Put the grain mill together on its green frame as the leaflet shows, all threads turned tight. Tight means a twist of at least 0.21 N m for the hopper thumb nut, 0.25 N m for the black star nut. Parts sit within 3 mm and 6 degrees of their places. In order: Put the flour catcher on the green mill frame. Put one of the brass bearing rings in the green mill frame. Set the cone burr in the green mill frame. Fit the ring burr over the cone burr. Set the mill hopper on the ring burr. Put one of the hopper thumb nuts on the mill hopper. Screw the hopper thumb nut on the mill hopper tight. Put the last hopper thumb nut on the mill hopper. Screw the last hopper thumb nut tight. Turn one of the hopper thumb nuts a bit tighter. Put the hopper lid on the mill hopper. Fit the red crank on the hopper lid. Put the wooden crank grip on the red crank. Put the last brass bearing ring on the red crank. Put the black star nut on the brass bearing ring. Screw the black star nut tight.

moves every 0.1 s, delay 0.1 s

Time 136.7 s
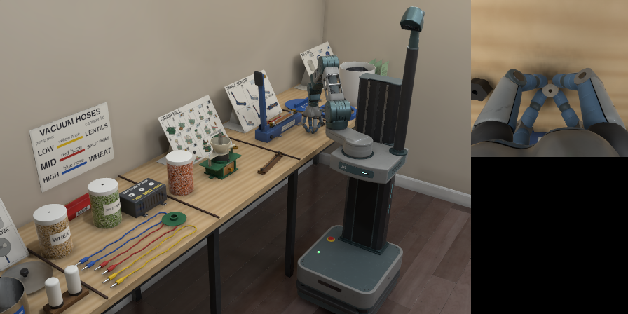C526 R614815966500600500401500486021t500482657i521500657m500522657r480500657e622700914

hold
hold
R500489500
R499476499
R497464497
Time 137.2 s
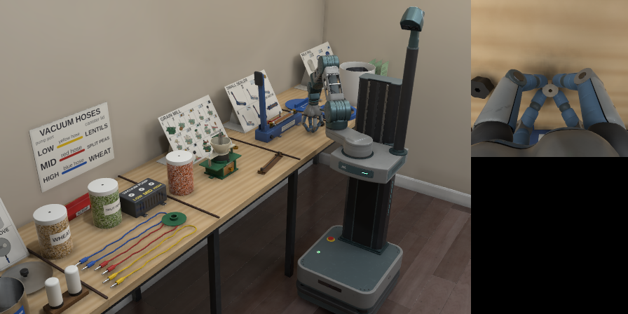C526 R613810966500600500401500486021t500482657i521500657m500522657r480500657e622697912

R494458492
R482460478t500508496i489500495m500488495r513500494
R470466463t500509496i488500494m500487494r514500493
R462473455t500510495i486500493m500485493r516500492
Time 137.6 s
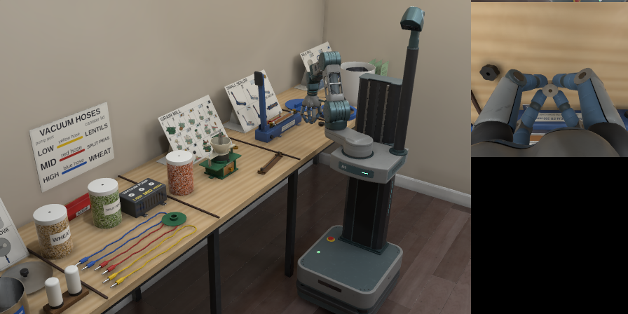C526 R606794957500600501401500486021t500482657i521500657m500522657r480500657e619689898

R461478453
R460480452
R460480451e491490460
R460480452
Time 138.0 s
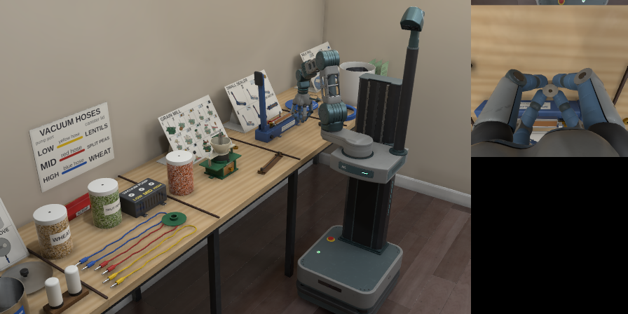C526 R590785937501600501401501486020t500482657i520500657m500522657r481500657e614683879

R461480452
R460480452
R459480452
R460479453
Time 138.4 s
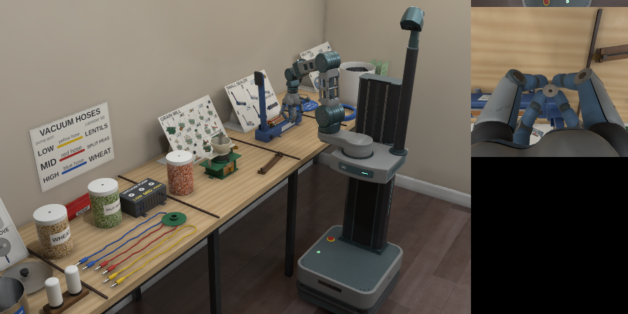C526 R573776917500600501401501486020t500482657i520500657m500522657r481500657e611681863

R460479453
R461480453
R464482455
R469484462
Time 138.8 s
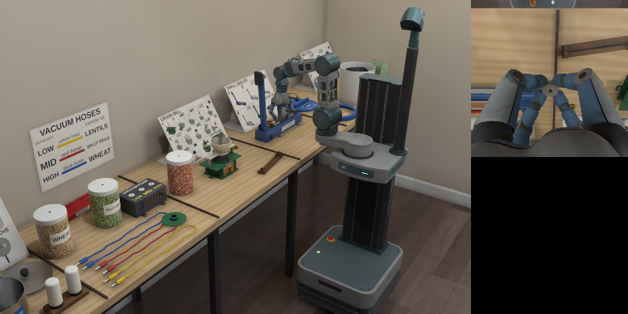C526 R557768897501600501401501486020t500482657i520500657m500522657r481500657e609680852

R476488472
R487493485
R495498495
hold
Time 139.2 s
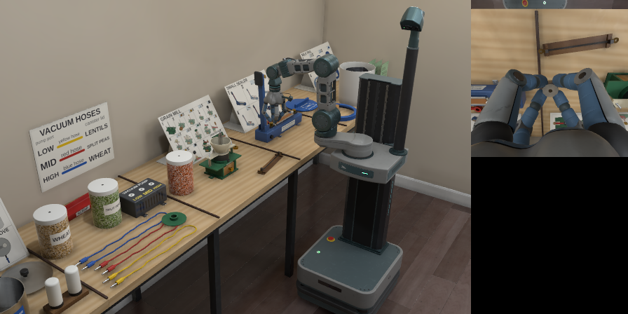C526 R550764889501600500401501486020t500482657i520500657m500522657r481500657e607681849

hold
hold
hold
B501500500
B508500500
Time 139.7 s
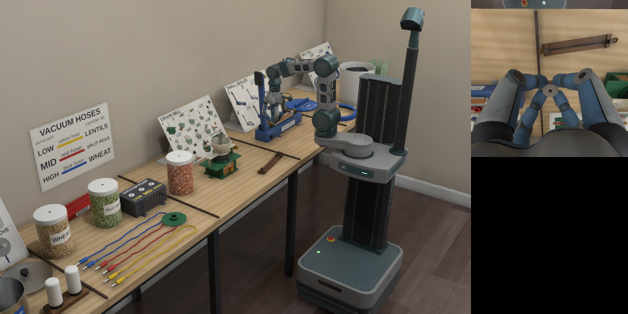C526 R550765889500600500401500486020t500482657i520500657m500522657r481500657e607681849

B520500500
B534500501
B546500501
B555500501
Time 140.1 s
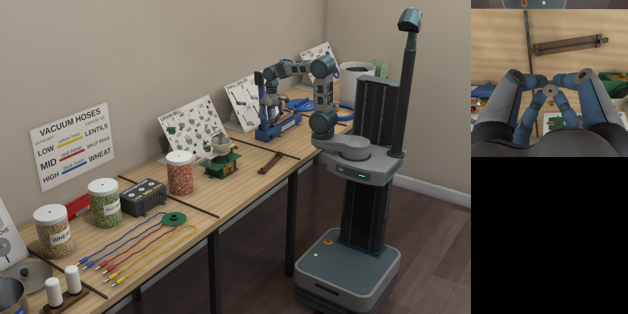C526 R542764878500600500401500486020t500482657i520500657m500522657r481500657e599681838

B558500501
B558500501
Rt500509496i486501493m499485493r516501492 B554500501
B546500501
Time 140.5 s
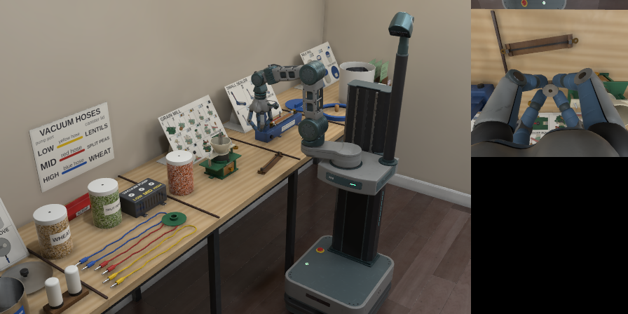C526 R527765858500600500401500486020t500482657i520500657m500522657r481500657e584681818

B535500501
B521500500
hold
hold
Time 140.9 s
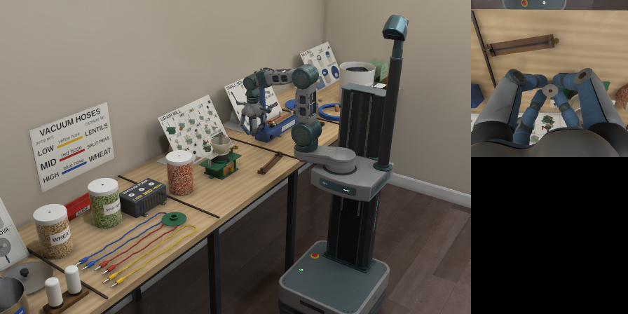C526 R520765849501600500401501486020t500482657i520500657m500521657r481500657e578681810

hold
hold
R496497502
R491496506
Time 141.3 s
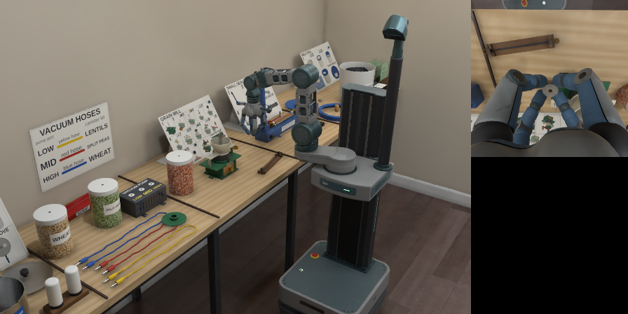C526 R520764850500600500401500486020t500482657i520500657m500521657r481500657e577681810

R482503510
R473512514
R465518518
R461521521
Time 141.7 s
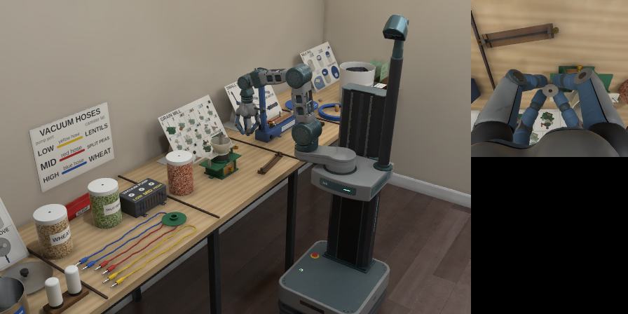C526 R510768856501600500401501486020t500482657i520500657m500521657r481500657e567683817

R463520520
R468517517
R475513513
R482510510
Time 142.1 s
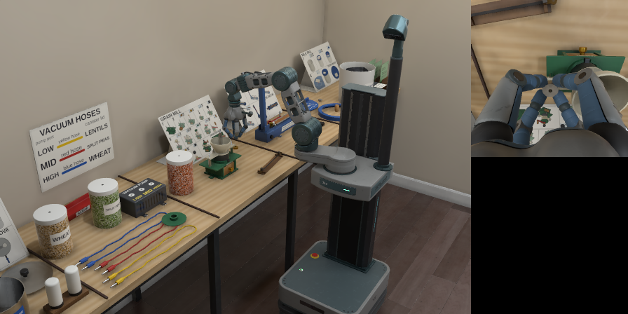C526 R496775863501600500401501486020t500482657i520500657m500521657r481500657e554690826

R490506506
hold
R500499500
hold
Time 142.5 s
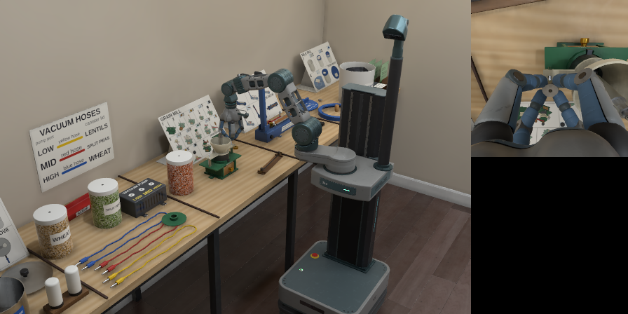C526 R494777864500600500401500486020t500482657i520500657m500521657r481500657e552691827

hold
R500501500i486501493m499485494r516501492
R500503499500501501500i486501493m499485494r516501492
R501505499i486501493m499485493r516501492
R501505500
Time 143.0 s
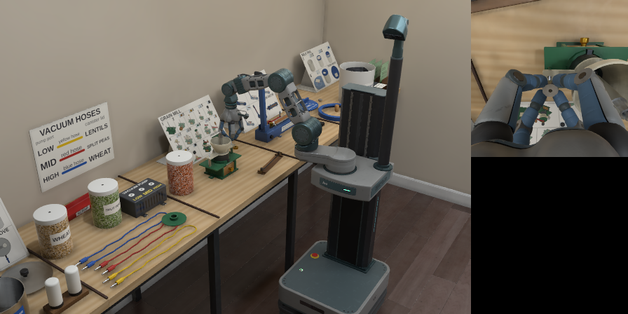C526 R494778864500600500401500487020t500482657i520500657m500521657r481500657e552691827

R500505500
R500506500i486501493m499485493r516501492
R500506500i486501493m499485493r516501492
R500506500i486501493m499485493r516501492
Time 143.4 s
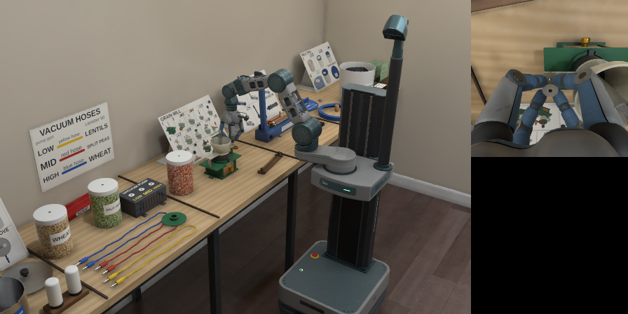C526 R494781864500600500401500487020t500482657i520500657m500521657r481500657e551691828

R500506500i486501493m499485493r516501492
R500505500t500508497i486501493m499485493r516501492
R500505500i486501493m499485493r516501492
R500505500i486501493m499485493r516501492
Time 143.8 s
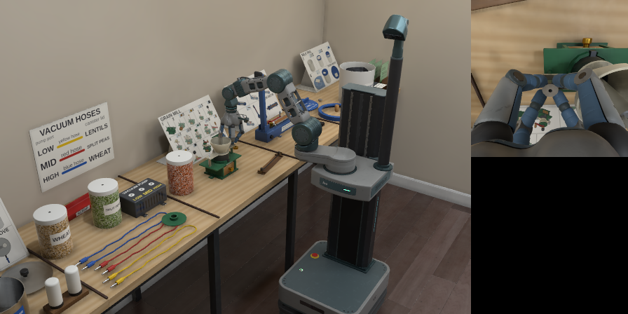C526 R494783864500600500401500487021t500482657i520500657m500521657r481500657e551692828

R500504500t500509496i486501493m499485493r516501492
Ri486501493m499486493r516501492
R500500500i486501493m499486493r516501492
Ri486501493m499485493r516501492
Ri486501493m499485493r516501492
